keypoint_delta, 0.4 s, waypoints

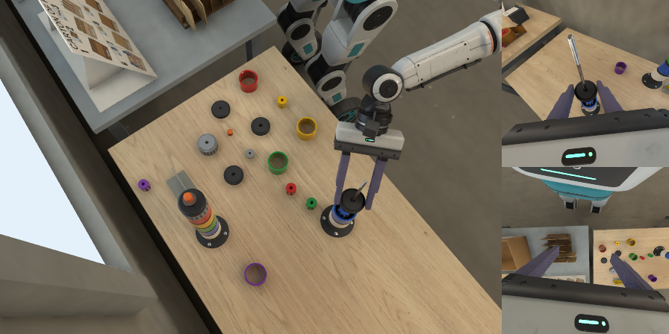R -18 650 840, 0 100 0, 41 0 -91, 128. L 184 902 231, -14 70 -70, -98 0 19, 55. Base. Camera 1132, -4 94 33, 100 4 0

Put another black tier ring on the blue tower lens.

R500500500 L500567500504501501495501502 B500500500
